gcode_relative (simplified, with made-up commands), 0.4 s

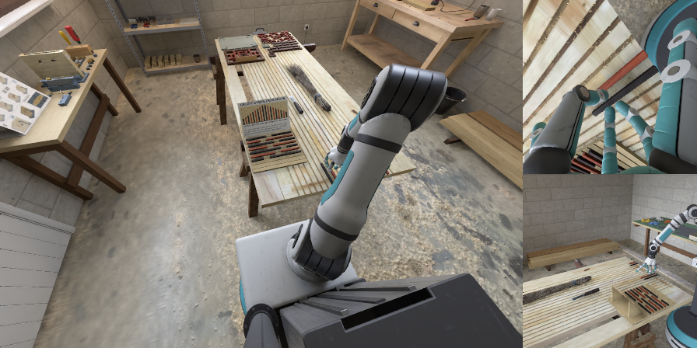R 432 -332 799, 3 -3 -100, 13 99 -3, 17, tips 0 -17 146, 111 -37 130, 10 14 146, -9 13 146, -111 -36 131. Base. Head -15 56. Camera 10 167 1538, 54 -14 -83, -26 -97 0

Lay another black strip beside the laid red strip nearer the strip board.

G91 G1 X26.3 Y32.1 Z4.8 A0.3 B0.1 C-15.6 S19.1
